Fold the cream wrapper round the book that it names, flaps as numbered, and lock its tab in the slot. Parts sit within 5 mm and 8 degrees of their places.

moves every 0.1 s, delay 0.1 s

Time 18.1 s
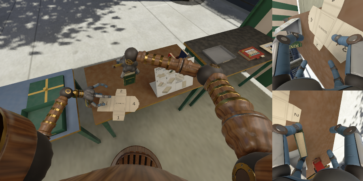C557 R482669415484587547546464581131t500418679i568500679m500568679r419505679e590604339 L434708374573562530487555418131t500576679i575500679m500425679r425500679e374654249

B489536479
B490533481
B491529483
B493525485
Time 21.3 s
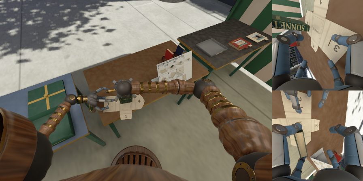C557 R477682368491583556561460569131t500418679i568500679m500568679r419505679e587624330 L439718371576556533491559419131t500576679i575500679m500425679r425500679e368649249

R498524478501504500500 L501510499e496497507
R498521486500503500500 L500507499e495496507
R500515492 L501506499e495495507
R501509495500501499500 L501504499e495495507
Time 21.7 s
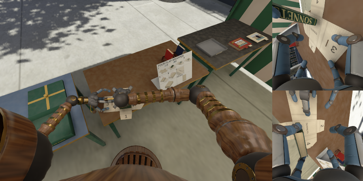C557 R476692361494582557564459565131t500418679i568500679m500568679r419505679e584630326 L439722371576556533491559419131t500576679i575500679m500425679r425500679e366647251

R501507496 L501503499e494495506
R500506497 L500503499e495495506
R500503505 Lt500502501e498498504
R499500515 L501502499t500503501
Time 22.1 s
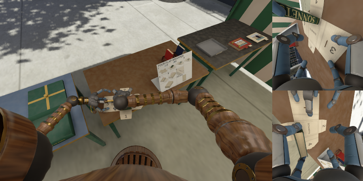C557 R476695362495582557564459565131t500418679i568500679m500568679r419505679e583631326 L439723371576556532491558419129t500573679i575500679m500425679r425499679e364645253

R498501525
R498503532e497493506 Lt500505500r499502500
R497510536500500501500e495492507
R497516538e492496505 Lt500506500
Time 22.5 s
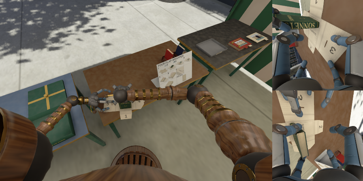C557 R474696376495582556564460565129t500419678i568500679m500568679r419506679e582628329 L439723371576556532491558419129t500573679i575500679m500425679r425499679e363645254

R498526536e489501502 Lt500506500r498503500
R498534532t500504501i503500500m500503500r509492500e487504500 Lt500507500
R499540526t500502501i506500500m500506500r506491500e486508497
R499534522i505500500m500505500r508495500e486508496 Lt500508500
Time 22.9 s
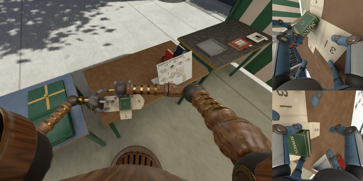C557 R473708391495583556565460565132t500418679i570500679m500570679r418506679e576629329 L439722371576556532491558419130t500574679i575500679m500425679r425499679e363645253

R500532514t500507500i499500500m500499500r513496500e487508496
R500529509t500508500i496500500m500496500r514497500e489508496 Lt500508500
R500525504e491508495 Lr497503499
R501519500t500508500e493506495
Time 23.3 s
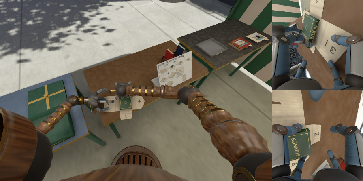C557 R472721396495582556565460565131t500419679i569500679m500569679r419507679e572632327 L439722371576556532491558419130t500574679i575500679m500425679r425500679e363645253

R501510498 Lt500509501
Lt500509500r497502500
hold
R501499499 Lt500509500
Lr497501501
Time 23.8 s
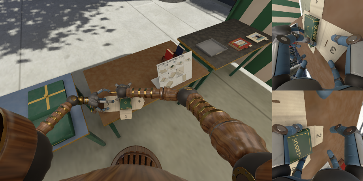C557 R472724396494582557565460565130t500419679i568500679m500568679r420508679e571634326 L439722371576556532491558419130t500575679i575500679m500425679r425501679e363645253

Lt500510500
hold
R501499498501501499500 L501503498501500500500
R502499497501503499500
R502499497501504500500 Lt500511500
R502499497500504500500t500505500r508496500 Lr496500501
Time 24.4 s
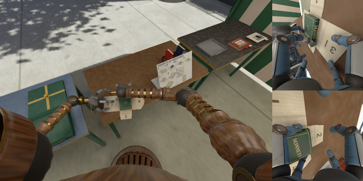C557 R473724396497582557567459562130t500419679i568500679m500568679r420508679e570634325 L439722371576556533492558419130t500575679i575500679m500425679r425501679e363645253

R502499498500503500500t500502500r503499500
Rt500499500i501500500m500501500r499500500
Rt500499500i502500500m500502500r498499500
Rt500498500i503500500m500503500r498499500 Lt500512500r495501500
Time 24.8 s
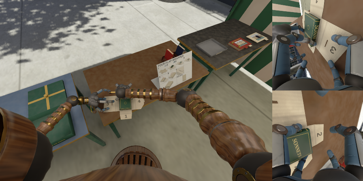C557 R473724395498582557568459560131t500418679i569500679m500569679r418509679e570635325 L439722371576556533492558419130t500575679i575500679m500425679r425500679e363645253

Rt500497500i503500500m500503500r498499500
Rt500494500i508500500m500508500r495498500
Rt500487500i518500500m500518500r488495500 Lr495500499
Rt500481499i522500500m500522500r484493500
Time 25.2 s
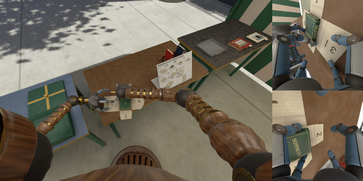C557 R473724395498582557568459560144t500415679i578500680m500578679r412507679e570635325 L439722371576556533492558419131t500575679i575500679m500425679r425500679e363645253

Rt500475498i522500500m500522500r483494500 Lt500512499
Rt500477497i515500500m500515500r487496500
Rt500480496i508500499r488496498
Rt500484496r489496498 Lt500512500r497501500
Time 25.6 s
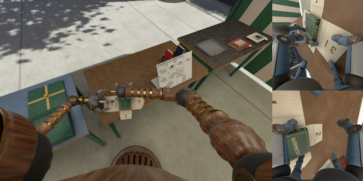C557 R473723396498582557569460561183t500398679i600500680m500600679r401503681e570634326 L439722372576556532492558419131t500575678i575500679m500425679r423500679e363645254

Rt500487496r488495497
Rt500490496
R500507497t500500499r494496498
R500506498t500505501i496500501m500497501r499497500
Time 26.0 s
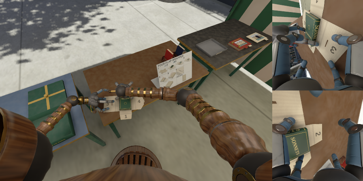C557 R473722396498583556569460561188t500394678i601500679m500601679r398502680e570634326 L439722372576556532492558419132t500576679i575500679m500425679r423500679e363645254

R500505499t500512503i487500503m500488503r509498502 Lr498501500
R501504500t500518503i478500503m500479503r519497503 Lt500511500
R502503502t500520504i477500503m500477503r524496504
Rt500512501i487500501m500486501r517497502
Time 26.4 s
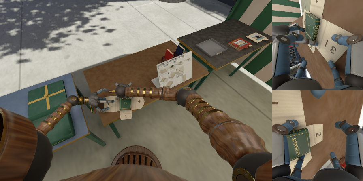C557 R473723396498583556568460561153t500411681i581500682m500582682r412501683e569634326 L439722372576556532492558419132t500576679i575500679m500425679r424500679e363645254

R501500501t500501500i502500500m500500499r505499500 Lt500510500
R501499501t500498499i506500498m500507498r495499498 Lr498502501
R501498502t500493498i515500497m500516497r486498496
hold
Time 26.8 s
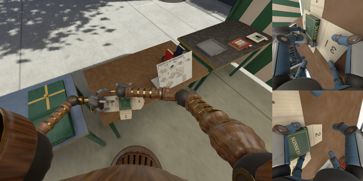C557 R473723397498582557568459561155t500410680i584500681m500585681r412500682e569634326 L439722371576556532492558419132t500576679i575500679m500425679r424500679e363645253

R500498501t500497499i508500498m500507498r496500497 Lr498502500
R500497500t500495500i508500499m500507499r494500498 Lt500509500
R501492500t500491499i510500499m500509499r493500498
R501486500t500493500r493500500e503493506 Lr499502500
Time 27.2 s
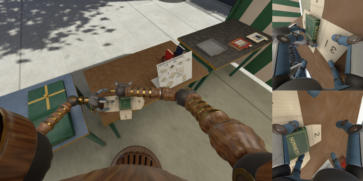C557 R473721397498582557568459560175t500402679i596500679m500597679r403500679e570634326 L439722371576556532492558419132t500576679i575500679m500425679r424500679e363645253

R501479500t500497499e504490508
R502475500500499500500t500502500i500499500m500499500r501500501e506490507 Lt500508500
R506481501501492499500t500501500i499500500m500499500r502500500e515490505
R511489504503486498500r501500500e523489504
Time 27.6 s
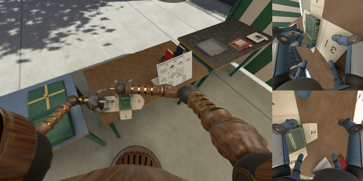C557 R474713398496581558565458564180t500400679i600500679m500599679r400500679e574629329 L439722371576556532492558419132t500576679i575500679m500425679r424500679e363645253

R513493505504483498500e526488504 Lt500508501
R512494504505483498500e526487503
R511494502505483498500e526487503
R511494501504483498500e525487502 Lt500506500i498500500m500502500r502502500
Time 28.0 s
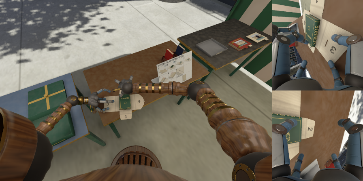C557 R478710400483577561545451575180t500400679i599500679m500599679r400500679e586624330 L438722371576556532492558419131t500575679i575500679m500425679r424500679e363645253

R511494501504483499500e525485502 Lt500496500i488500499m500512499r512501499
R510495500505483499500e523484502 Lt500488499i477500497m500523497r523500498
R509495498505483499500e522484502 Lt500485498i479500497m500521497r522499497
R510495498505483499500e521483501 Lt500506500i511500501m500489501r489499501
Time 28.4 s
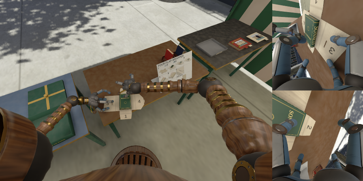C557 R482707400469573560523444580180t500400679i599500679m500599679r400500679e597617330 L439723371576556532491558419101t500564678i556500677m500444677r443500677e364645253

R510495496505483499500e520483501 L501499499
R509495495505483500500e519483501
R509495494505483500500 Lr493500500
R510496494505483500500 Lt500508501r496501500
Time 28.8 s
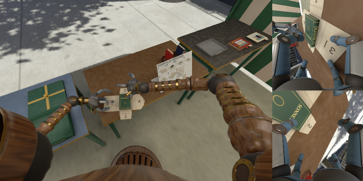C557 R485705398455569556502438578180t500400679i599500679m500599679r400500679e606610330 L439723371576556533492559419125t500571679i575500679m500425679r427499679e364645253

R510496493506484500500 Lt500509501r496501500
R510496493506484500500 Lt500509500
R509496491506483501500 Lt500510500r495501500
R510496491506483501500 Lt500511500
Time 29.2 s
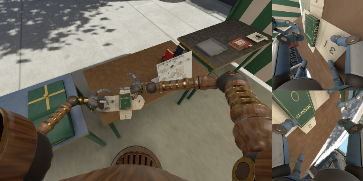C557 R488704395441564549483431570180t500400679i599500679m500599679r400500679e614605328 L439722371576556533492559419127t500572679i575500679m500425679r426499679e363645253

R510496490506483501500 Lt500511500
R510497489507484501500 Lt500512500r495501500
R509497488507484502500
R510497488506484502500 Lt500513500r494502500
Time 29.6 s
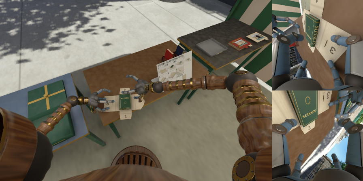C557 R492702390429559539468423556180t500400679i599500679m500599679r400500679e620603325 L438722371576556533492559419128t500573679i575500679m500425679r425500679e363645253

R510498487507484502500 Lr494502499
R510498487507483503500 Lt500514499
R511498486507483503500
R513498487507484503500
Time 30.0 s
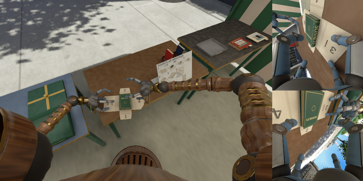C557 R496701384419553526458417537180t500400679i599500679m500599679r400500679e625603322 L438722371576556533492558419130t500574678i575500679m500425679r424501678e363645253

R513499486506484504500e508511488 Lt500514500
R514500486506484504500e507513487
R516501486507484504500e505512489 Lr495500501
R517501486507484505500e503512491
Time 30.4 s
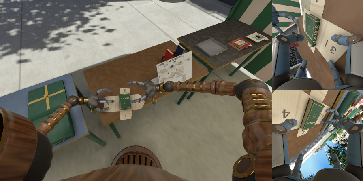C557 R502701377412546511456412518180t500400679i599500679m500599679r400500679e629607316 L438722371576556533492558419130t500575679i575500679m500425679r424501678e363645253

R518502486507485505500e501513492
R520504487506485505500
R521507489505487505500 Lt500514500
R520510491503491504500
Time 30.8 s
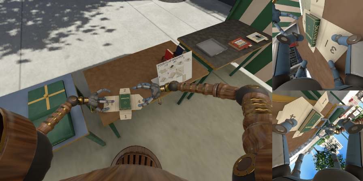C557 R510703371408539495461408500180t500400679i599500679m500599679r400500679e630613312 L438722371576556533492558419131t500575679i575500679m500425679r424500679e363645253

R514512494502495502500 Lr496500500
R506512497
R502511499
R502509500 Lr497501500
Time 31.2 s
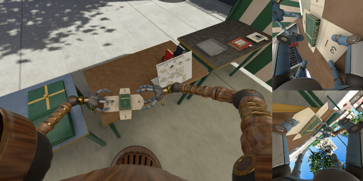C557 R514708370408537491463407496180t500400679i599500679m500599679r400500679e628617311 L438722371576556533492558419131t500575679i575500679m500425679r423500679e363645253

R501505499
Lt500514499
R500500499
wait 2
Lt500513500r498501500
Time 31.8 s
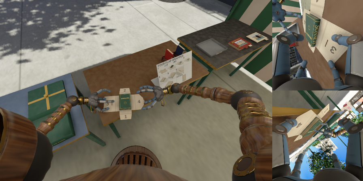C557 R514710370408537491463407497180t500400679i599500679m500599679r400500679e628618310 L438722371576556533492558419131t500575679i575500679m500425679r424500679e363645253

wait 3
R499499500 Lt500512500
hold
hold
Lr499502500
hold
R499498499
R497495501500500499500
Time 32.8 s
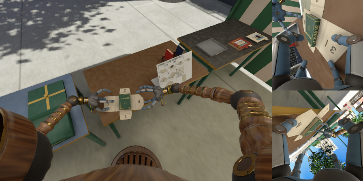C557 R514710370408537491463407497180t500400679i599500679m500599679r400500679e627618311 L438722371576556533492558419131t500575679i575500679m500425679r424500679e363645253

R493491503500499498500 L500505498t500511500
R488487506500499496500
R483487509501499495500
R480490511501498495500 L501506498r499503500
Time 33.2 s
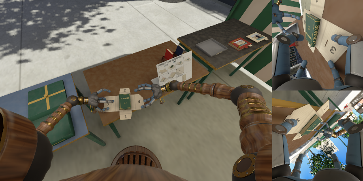C557 R509705373410542490458409496180t500400679i599500679m500599679r400500679e625612317 L438722372576556533492558419130t500575679i575500679m500425679r424499679e363645254

R473495515501498495500
R465498521501498493500 Lt500511499
R459500524501497492500 Lr499504500
R458501524502496492500
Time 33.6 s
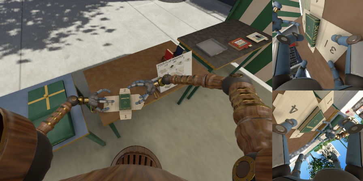C557 R495705382415551487450414493180t500400679i599500679m500599679r400500679e611605330 L438723372576556532492558419130t500574678i575500679m500425679r425499679e363645254

R457501522502497493500 L500505498t500512500r499505500
R457500520502497493500
R459501515502497494500
R462502510502497495500 Lr498505501
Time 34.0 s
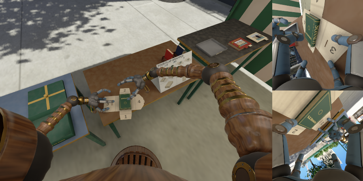C557 R476706391421559483442420488180t500400679i599500679m500599679r400500679e588602340 L438723371576556532492558419130t500574678i575500679m500425679r425499678e363645253

R464507505501497495500 Lt500512501r498506501
R464512502501498496500
R472515499501498498500
R488513498501499499500 Lr497506500
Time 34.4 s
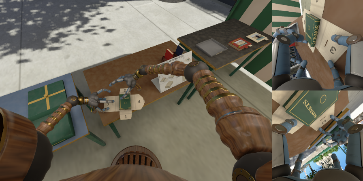C557 R461711392426564480438423484180t500400679i599500679m500599679r400500679e570604343 L439723371576556532492558419130t500574679i575500679m500425679r425499679e364645253

R500508497
R503502496501501500500
R502500496
R501499497 Lr496507500
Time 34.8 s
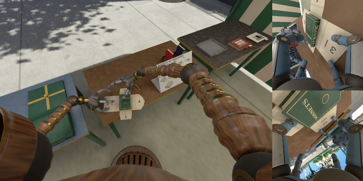C557 R461713391426564481438423484180t500400679i599500679m500599679r400500679e569605342 L438723371576556532492558419130t500575679i575500679m500425679r425499679e363645253

R501499496
hold
R502500497
Rt500501500 Lr496507499
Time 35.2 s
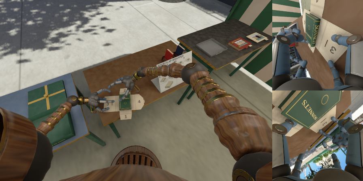C557 R461713390426564481438424484180t500400679i599500679m500599679r400500679e570605342 L439723371576556532492558419130t500575679i575500679m500425679r425499679e363645253

R501499499
hold
Lr495506500
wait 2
R501499498
Lr494506500
R502499501
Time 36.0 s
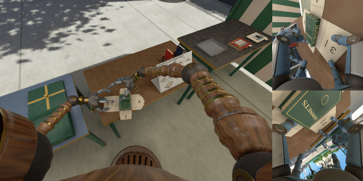C557 R461713390426564481438423484180t500400679i599500679m500599679r400500679e571605342 L439723371576556532492558419130t500575679i575500679m500425679r425500678e363645253

R506496502
R519488501499501502500 Lt500511500
R533482500499502505500
R538484498499503506500 Lr493506501
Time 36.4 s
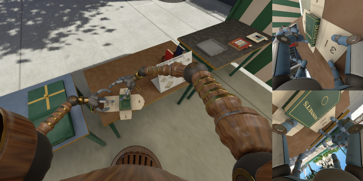C557 R467710391425563481439422485179t500401679i599500679m500599679r400500679e580603342 L439723371576556532492558419130t500575679i575500679m500425679r425500678e364645253

R538489494498503506500
R538494488498503506500
R540497483498504507500 Lr493505500
R542499478499504508500
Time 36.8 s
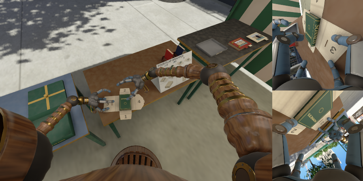C557 R483706388418555485445417490179t500401679i599500679m500599679r400500679e600605335 L438722371576556533492558419130t500575679i575500679m500425679r425500679e363645253

R542499475499504508500 Lr492505500
R542500474498504507500
R540501473498503507500
R535502477499502507500
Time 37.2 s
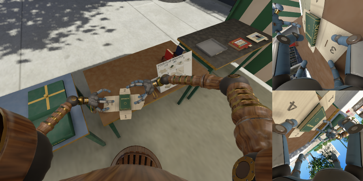C557 R501705377412546490454411495179t500401679i599500679m500599679r400500679e621611321 L438722371576556533492558419130t500575679i575500679m500425679r425500679e363645253

R528504482499502506500
R520508487499502504500
R514510491499501503500 Lr491504500
R509509494
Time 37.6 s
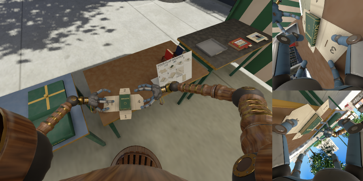C557 R512707370408539493462408497179t500401679i599500679m500599679r400500679e628617311 L438722372576556533492558419130t500575679i575500679m500425679r425500679e363645254

R506507497
R503504497500500500500 Lr491504499
hold
Lt500511499
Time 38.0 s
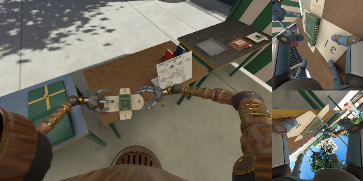C557 R515710369408538493463407497179t500401679i599500679m500599679r400500679e629618309 L438722372576556533492558419130t500574679i575500679m500425679r425500679e363645254

hold
Lr490504500
hold
R499500500
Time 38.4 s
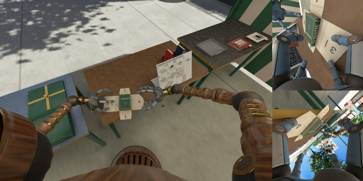C557 R514710369408538493462407497179t500401679i599500679m500599679r400500679e629618309 L438723372576556533492558419130t500575678i575500679m500425679r425500678e363645254

R495503499 Lt500511501
R492505498
R492504499
R494501500
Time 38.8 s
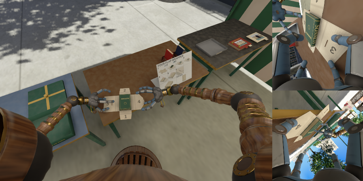C557 R512712368408538493462407497179t500401679i599500679m500599679r400500679e627620310 L438723372576556532492558419130t500574678i575500679m500425679r425500679e363645254

R496498499
R497496498 Lt500512500
R498493498t500501500 Lr489503500
R497489499
